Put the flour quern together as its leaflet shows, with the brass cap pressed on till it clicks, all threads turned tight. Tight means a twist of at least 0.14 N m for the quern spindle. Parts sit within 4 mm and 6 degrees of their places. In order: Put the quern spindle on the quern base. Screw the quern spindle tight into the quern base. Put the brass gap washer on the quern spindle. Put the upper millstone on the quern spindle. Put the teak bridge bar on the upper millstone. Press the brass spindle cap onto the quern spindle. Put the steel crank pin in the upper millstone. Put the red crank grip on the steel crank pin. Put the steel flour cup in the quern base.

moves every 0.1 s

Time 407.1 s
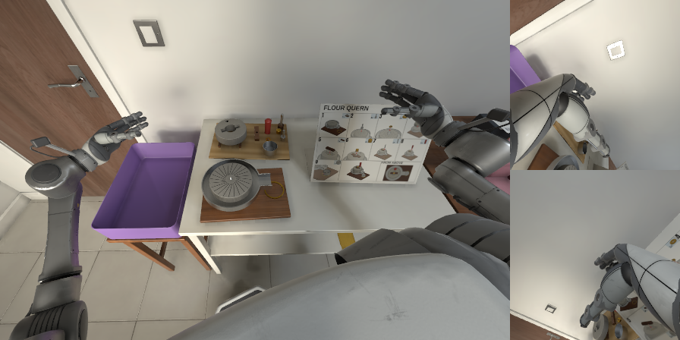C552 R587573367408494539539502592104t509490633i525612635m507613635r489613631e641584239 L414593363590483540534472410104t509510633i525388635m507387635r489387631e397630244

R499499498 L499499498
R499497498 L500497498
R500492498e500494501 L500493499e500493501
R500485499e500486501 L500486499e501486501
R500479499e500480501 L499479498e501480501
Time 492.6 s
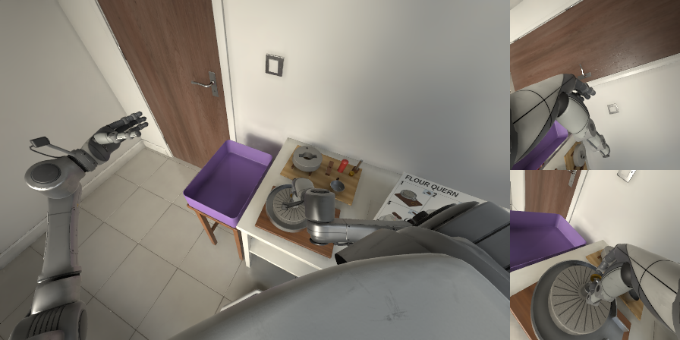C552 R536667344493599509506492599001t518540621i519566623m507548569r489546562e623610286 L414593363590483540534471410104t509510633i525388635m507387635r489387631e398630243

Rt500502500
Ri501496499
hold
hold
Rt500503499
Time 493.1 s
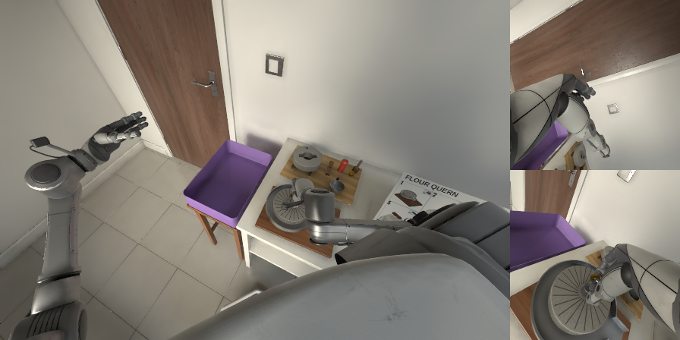C552 R536667344493599509506492599000t518540622i519565623m507548569r489546562e623610286 L414593363590483540534471410104t509510633i525388635m507387635r489387631e398630243

Rt500503499i500496498
Rt500503499
Rt500503500
Rt500503500
Rt500503500
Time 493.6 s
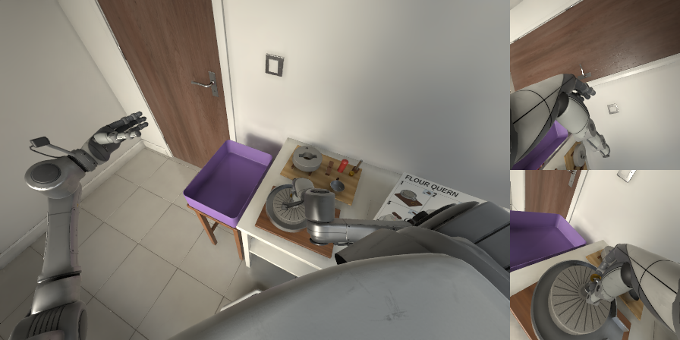C552 R536667344493599509506492599000t518541622i519565623m507548569r489546562e623610286 L414593363590483540534471410104t509510633i525388635m507387635r489387631e398630243

Rt500503499
Rt500502499
Rt500502499
Ri501495499
Rt500503500
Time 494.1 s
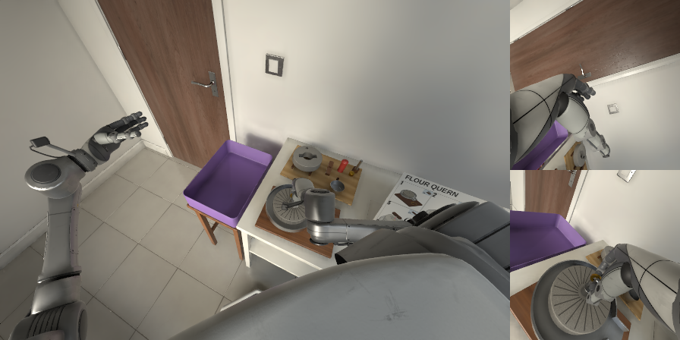C552 R536667344493599509506492599000t518540621i519565623m507548569r489546562e623610286 L414593363590483540534471410104t509510633i525388635m507387635r489387631e398630243

Rt500503500
Rt500503499
Rt500503499
Rt500503499
Rt500502500i501495498
hold
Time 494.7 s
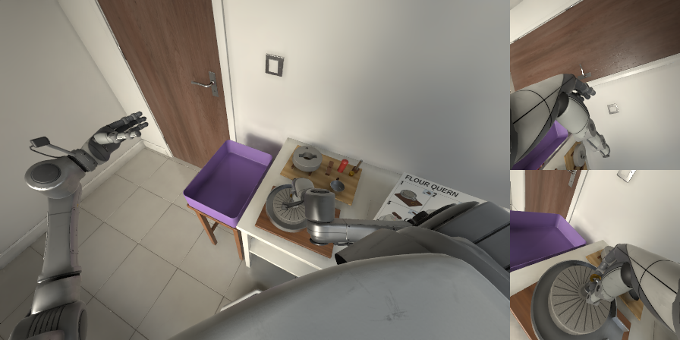C552 R536667344493599509506492599000t518540622i519565624m507548569r489546562e622610286 L414593363590483540534471410104t509510633i525388635m507387635r489387631e398630243

hold
Rt500503499
Rt500503499
Rt500503499
Rt500503500
hold
hold
hold
Rt500502499
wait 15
Ri500495497
hold
hold
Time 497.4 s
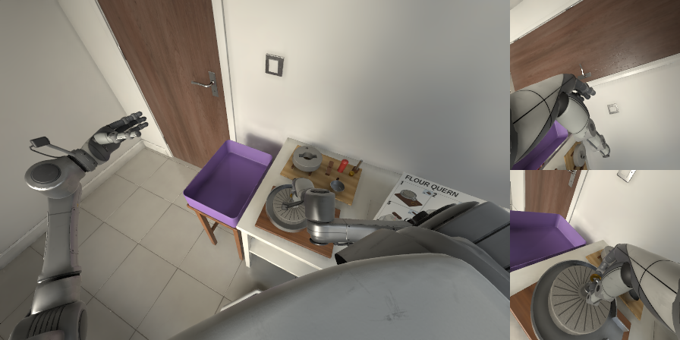C552 R536667344493599509506492599000t518540622i519565623m507548569r489546562e622610286 L414593363590483540534471410104t509510633i525388635m507387635r489387631e398630243

hold
Ri501495498
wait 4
Rt500502500
hold
hold
hold
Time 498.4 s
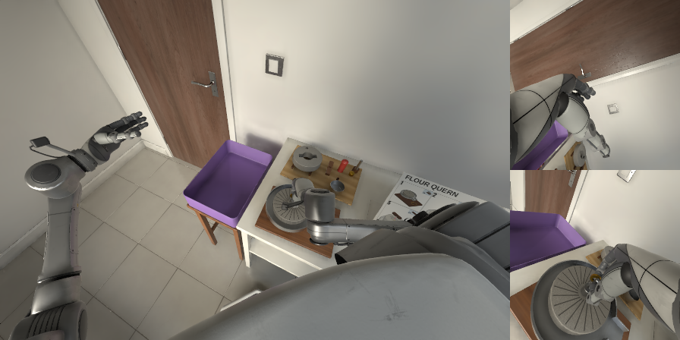C552 R536667344493599509506492599000t518540622i519565623m507548569r489546562e622610286 L414593363590483540534471410104t509510633i525388635m507387635r489387631e398630243

hold
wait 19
R499500499t500504499i501493497r500500499
R498500499m500500499
R498500499t500505499r500500499
R497500499
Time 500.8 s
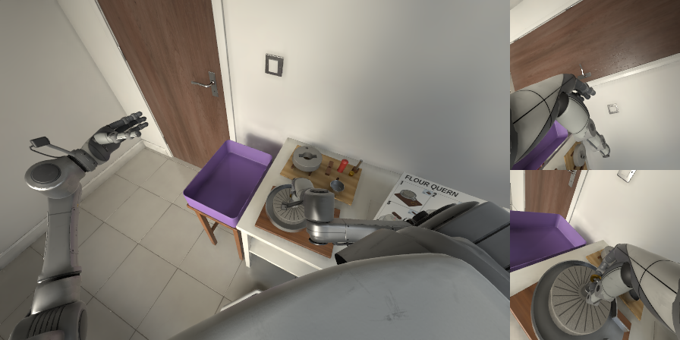C552 R536667344493599509506492599000t518540622i519565623m507548568r489546561e622611286 L414593363590483540534471410104t509510633i525388635m507387635r489387631e397630243

R496500499r500501499
Rm500500499
R497499499
hold
R498499498t500506498i501493496
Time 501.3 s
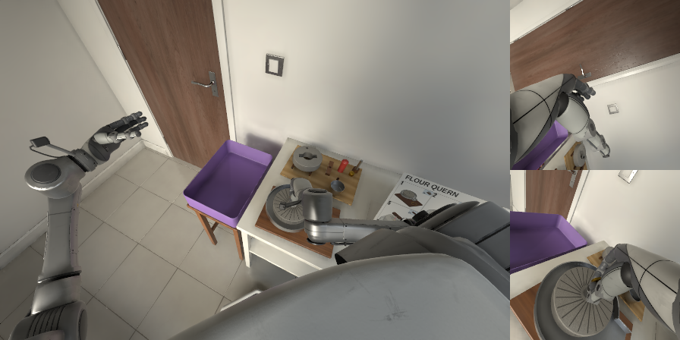C552 R535667344493599509506492599000t518542622i519563623m507548567r489547560e621612286 L414593363590483540534471410104t509510633i525388635m507387635r489387631e398630243

Ri501493497
R499499498
Rt500503499
R499499498t500503499
R499499498t500503499i501493497
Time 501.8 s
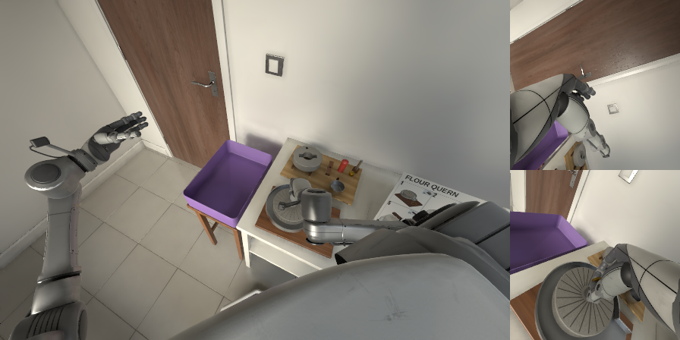C552 R534667344493599509506492599000t519543621i519562622m507548567r489547560e621612287 L414593363590483540534471410104t509510633i525388635m507387635r489387631e398630243

R499499498t500503499
R499499498t500503499
R498499498
Rt500504499
Rt500504499
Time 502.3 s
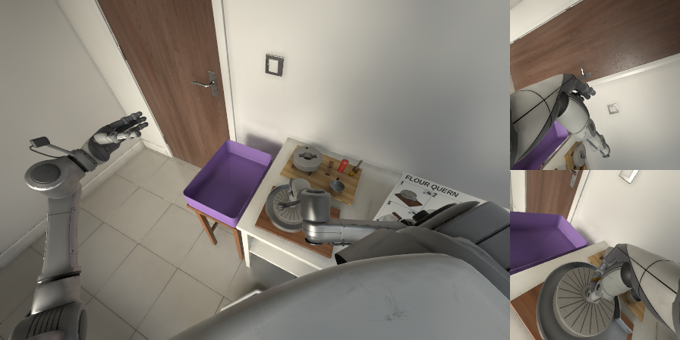C552 R534667344493599509506492599000t519544622i519562623m507548567r489547560e620613287 L414593363590483540534471410104t509510633i525388635m507387635r489387631e398630243

R499499499t500504499
R498499499t500503499
R498498499t500504499i501493497
R498498499t500502499i501495498
R498499499t499501500i500498500m500500502r500499501
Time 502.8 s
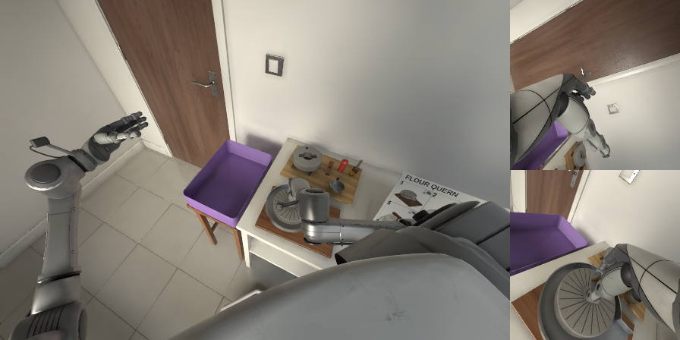C552 R533667344493599509506492599000t519543622i519561622m507548567r489547560e619613287 L414593363590483540534471410104t509510633i525388635m507387635r489387631e398630243

R498499499m500500504r500498503
R498499499m500499504
R498499499t500502500i501497499r500499503
Rt500503499m500500502
Rt500503499
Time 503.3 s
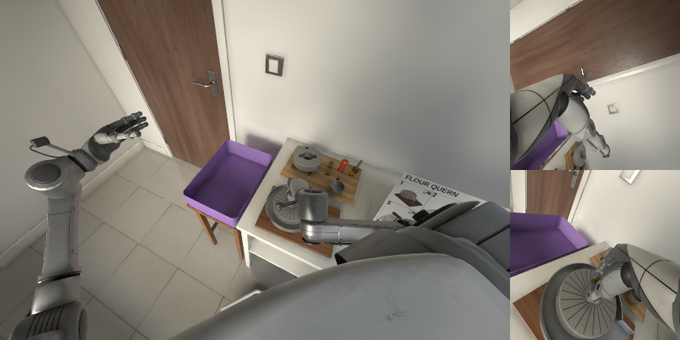C552 R532667344493599509506492599000t518543622i520561623m507547572r489545564e619614287 L414593363590483540534471410104t509510633i525388635m507387635r489387631e398630243

Rt500503499
R500498499t500503499
R499490499
R498481499
R498474500500501500500e498496512
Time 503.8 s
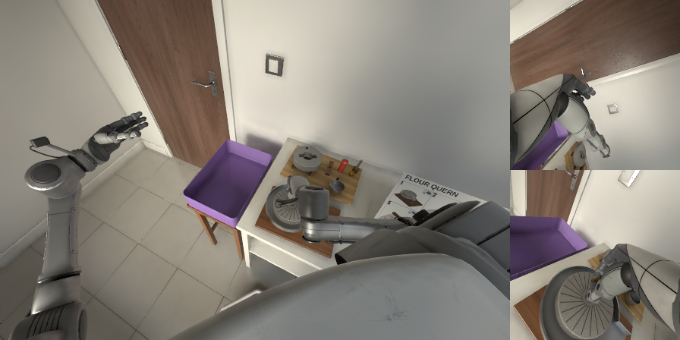C552 R531662344492599509506492599000t518543622i520561623m507548573r489545564e619614288 L414593363590483540534471410104t509510633i525388635m507387635r489387631e398630243

R502473503499503499500e499495513
R515485513498506499500i500496499e504490510
R528502523498508498500t500504498i500496498e510485506
R535517529498508498500t500503499i500497499
R537524531498507499500
